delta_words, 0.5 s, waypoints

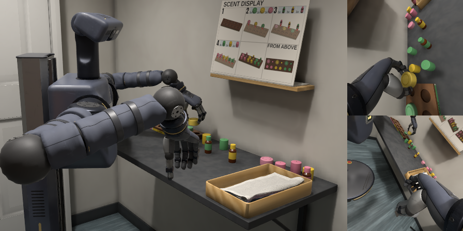R 9 369 929, 0 100 0, 32 0 95, 62, tips 15 9 125, 21 85 125, 4 85 126, -13 86 122, -27 88 109. L 97 433 1703, 12 96 25, -90 0 43, 42, tips 15 -19 124, 24 -76 126, 6 -75 125, -10 -42 56, -22 -42 51. Base. Camera 1342, 0 24 97, 100 -1 0

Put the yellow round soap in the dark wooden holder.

R right 0 tipaway 0 open 1t500500500i500500500m500500500r500500500l500500500 L left 91 down 21 away 173 cw 4 close 15t501486498i499507499m500506499r500500500l500500500 B500500500
